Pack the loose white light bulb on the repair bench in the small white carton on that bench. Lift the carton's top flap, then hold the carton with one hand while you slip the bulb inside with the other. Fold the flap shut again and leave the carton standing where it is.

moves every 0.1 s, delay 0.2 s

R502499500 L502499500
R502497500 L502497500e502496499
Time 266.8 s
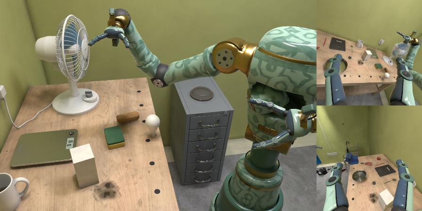C535 R468570421494507400400496506083t500451596i500549597e504620470 L549583354402513516509457590083t500550596i500451597e625629340

R502491501e500492499 L502491501e506487497
R502483501e500484498 L502483501e509478497
R502476501e499478499 L502477501e508471497
R502472501e498474500 L502473500e506468495
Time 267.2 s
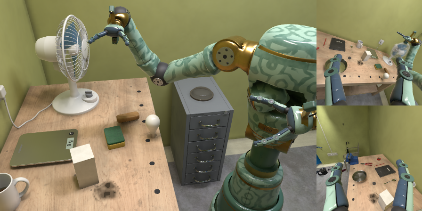C535 R468567421494507400400496506083t500451596i500549597e504618470 L549580354402513516509457590083t500550596i500451597e626627339

R502473500e498475501 L501474500e504471496
R502476500e499477500 L501476500e503474498
R502478500e500478500 L502478501e504475499
R502479500e500479500 L502479501e505476500
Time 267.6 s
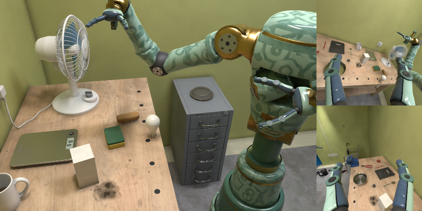C535 R468555421494507400400497506083t500450596i500549597e504605470 L549568354402513516509457590083t500550596i500451597e629611337

R501478500e500478500 L502478500e504476500
R501479500e500479500 L502479500e505476500
R502483500e502483499 L501484500e507479501
R502490500e502490499 L501491500e507486502
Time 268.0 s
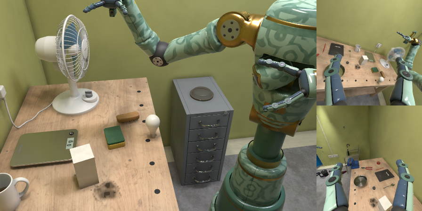C535 R468547421494507400400497506083t500450596i500549597e504598470 L549560354402513516509457590083t500550596i500451597e631603337

L502497500e504494501
hold
hold
hold
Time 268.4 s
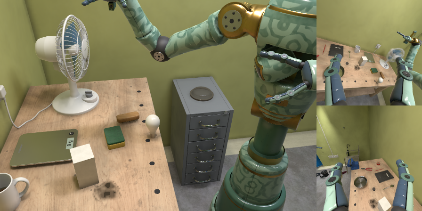C535 R468544421494507400400497506083t500450596i500549597e505594470 L549557354402513516509457590083t500550596i500451597e633597337

hold
R503499500
R505502498500497496500
R509507493499494490500
R514512489499490484500e505507501
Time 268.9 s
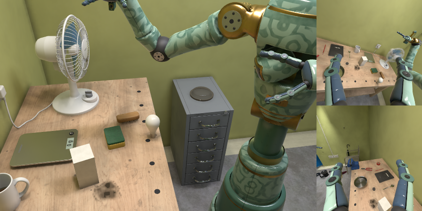C535 R469544421494507400400497505083t500450596i500549597e505594470 L549557354402513516509457590083t500550596i500451597e633597337

R519516486500486477500e507507504
R524520485500482470500e508509504
R528522485500478463500e510512503
R532523486502475456500e513514504
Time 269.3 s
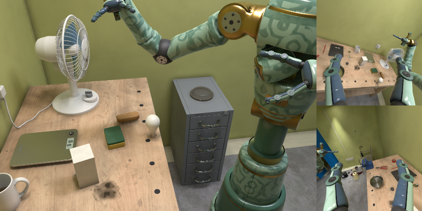C535 R475550416513505401404525488083t500450596i500549597e507596470 L549557354402513516509457590083t500550596i500451597e633597337

R534523490504473449500e516515506
R534523495505470443500e519516507
R530521500506467438500e522516509
R525519505508464433500e524515510
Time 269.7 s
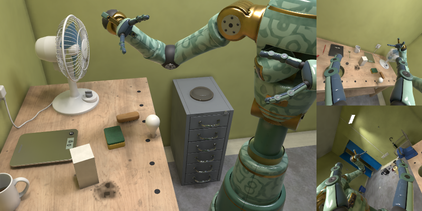C535 R488560411547486413453579461083t500450596i500549597e512602472 L549557354402513516509457590083t500550596i500451597e633597337

R518518510508461429500e527514512
R509519515506459427500e530512514
R500524518503457426500e532510515
R492531520499457425500e533507515
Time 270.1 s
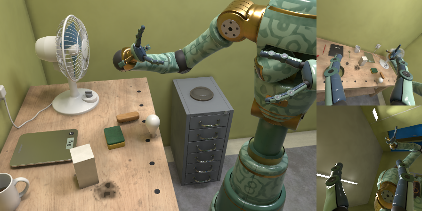C535 R497568414549439438562575475083t500450596i500549597e523609477 L549557354402513516509457590083t500550596i500451597e633597337

R487540521493458426500e535504516
R486549523487460427500e535501516
R488559525481464429500e535498516
R494567527475471432500e535495515
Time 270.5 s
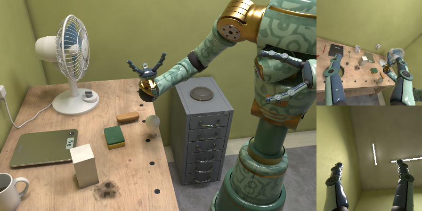C535 R492583423491409459592476532083t500450596i500549597e538612484 L549557354402513516509457590083t500550596i500451597e633597337

R502572528472478436500e534493514
R512573529470485441500e532491513
R521570529469492446500e530489512
R527564528470499452500e527488510
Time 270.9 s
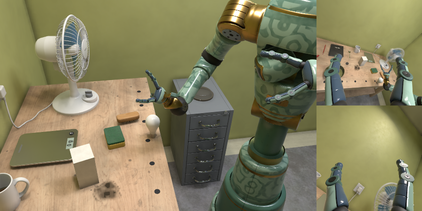C535 R490613434425440472520439577083t500450596i500549597e553610491 L549557354402513516509457590083t500550596i500451597e633597337

R532557526473503458500e523488508
R534548524476506465500e520489507
R532538520480507472500e516490506
R527528516485507479500e512492504
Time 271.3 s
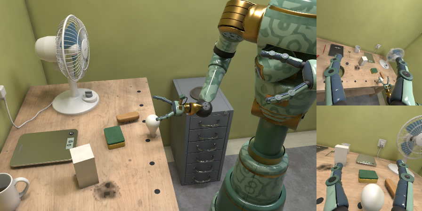C535 R502641446401493486488476596083t500450596i500549597e565605495 L549557354402513516509457590083t500550596i500451597e633597337

R520519511490506485500e509494503
R512510507495504491500
R505504503
hold
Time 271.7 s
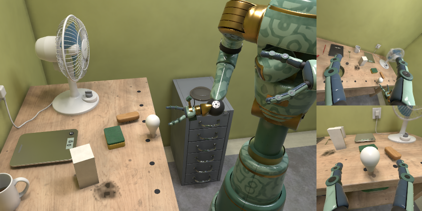C535 R512653452402520494494499600083t500450596i500549597e571601497 L549557354402513516509457590083t500550596i500451597e633597337

hold
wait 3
R500498501
hold
hold
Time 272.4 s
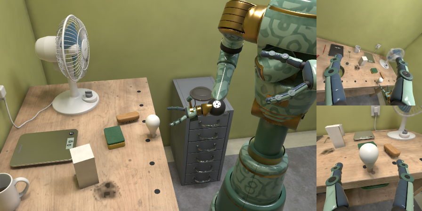C535 R512653452402521495495499600083t500450596i500549597e571601497 L549557354402513516509457590083t500550596i500451597e633597337

R501500501
hold
R499500501499500500500t500504500i500495500
R492503500t500505500
R485506499t500505500
R478509499t500504500i500496500
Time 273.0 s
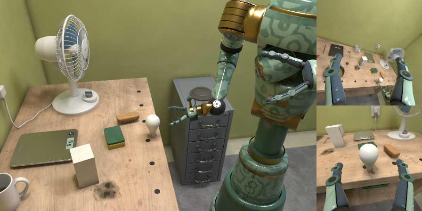C535 R512653452402521495494500600083t500451597i500548597e571601497 L549557354402513516509457590083t500550596i500451597e633597337

R475510499t500504500i500496500
R478508499i500496500
R482505500i500499500
R486503500t500504501i500492501
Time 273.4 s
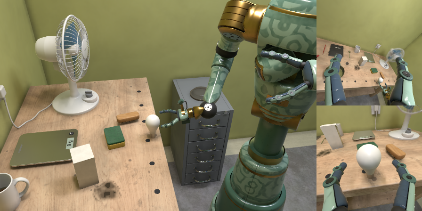C535 R504657452402521494494500600073t500458597i500542597e566605495 L549557354402513516509457590083t500550596i500451597e633597337

R489502500t500501500i500499500
Rt500502500i500494500
R499500501t500499499i500502499
Ri500503499
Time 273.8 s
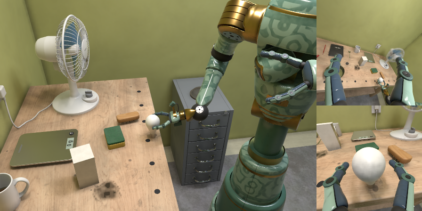C535 R497659451402521495494500600064t500461597i500537598e562607493 L549557354402513516509457590083t500550596i500451597e633597337

Rt500504500i500496500
Rt500505500i500496500
Rt500505500i500495500
Rt500503500i500496500
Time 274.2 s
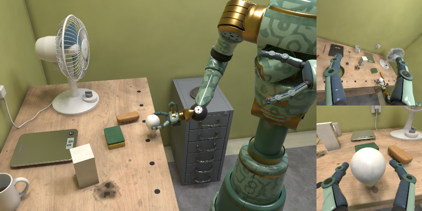C535 R496659451402521495494500600062t500463596i500536597e562607493 L549557354402513516509457590083t500550596i500451597e633597337

Ri500495500
Rt500502500i500495500
Rt500503500i500495500
Rt500499500i500499500
Rt500504500i500492499
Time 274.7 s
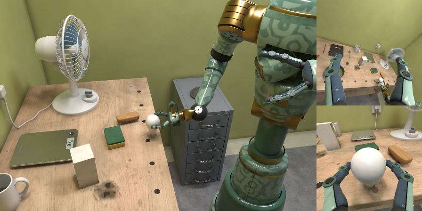C535 R496659451402521495494500600052t500467596i500530597e562607493 L549557354402513516509457590083t500550596i500451597e633597337

Rt500509500i500485498
Rt500513499i500482497
hold
Rt500515499i500482497
hold
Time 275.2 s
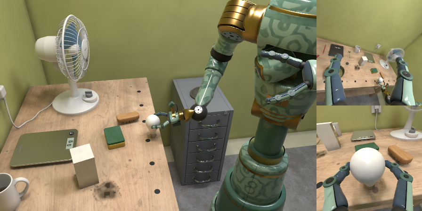C535 R496659451402521495494500600049t500467596i500528597e562607493 L549557354402513516509457590083t500550596i500451597e633597337

hold
R500492501i500481496 Lt500491500i500511500
R501482500 L500500502t500489502i500509503
R501471499500499500500 L497506504498501496500t500478503i500533502
R502463496500498501500e499482515 L493512506496502492500t500498499i500502499
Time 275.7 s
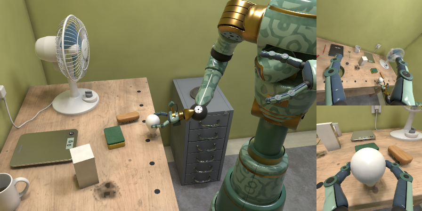C535 R496658451402521495494500600049t500468597i500528597e562607494 L549557354402513516509457590083t500548597i500453597e633597337

R504465484500493502500 L488519507494502488500i500496497
R506471470501488503500 L484523509492503486500t500507498i500490497
R507481462502484504500 L483525510492503484500t500494501i500512499
R507489458502483505500 L484526511492503484500t500473497i500540490
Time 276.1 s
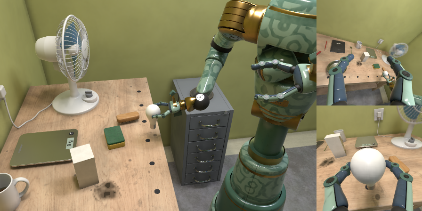C535 R497644448403520490490500599049t500468597i500528597e562600499 L546562356405524517507461592060t500537597i500466599e630595336

R508493457501483505500 L483526511491503484500t500501499i500497499
R508493458501482505500 L483525511491503484500
R508493458502482505500 L484525511492503484500
R508493458502483504500 L484526511492503484500
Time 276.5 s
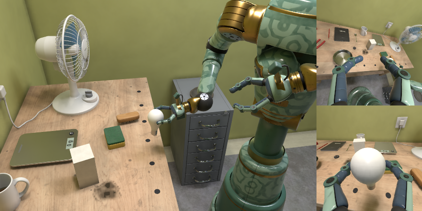C535 R500638427408514464463495593049t500468597i500528597e556604496 L537575360416551517503473596037t500528597i500480597e618592334

R508493458502483504500 L483526510492503483500
R508492457502482505500 L483525510492503483500
R507492457502482505500 L483525511492503484500
R507493458502483504500 L483526511491503484500
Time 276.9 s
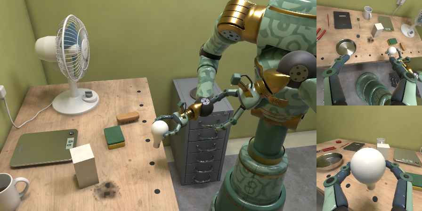C535 R503635408419509442441490580049t500468597i500528597e549610490 L529587365432572513502484599066t500539596i500463597e606588336

R508493458502483504500 L484526511491504484500
R508493458501483504500 L484525510492504484500
R508493461501484504500 L484525510492503485500
R507494466502485504500 L485523510493502486500
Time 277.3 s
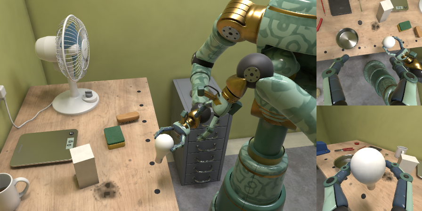C535 R506633392434507425425484565049t500468597i500528597e542613484 L523598368449586507505495600066t500539596i500462597e596586339

R506495473502489503500 L488519508494502488500
R504496481501492502500 L491514506495502491500
R503497490 L497508504
L500502502499500499500
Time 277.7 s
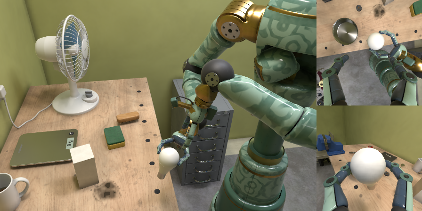C535 R508630376450506413415478547049t500468597i500528597e534616476 L516608372468595499508504600066t500539596i500462597e585583346

hold
hold
hold
L502499500
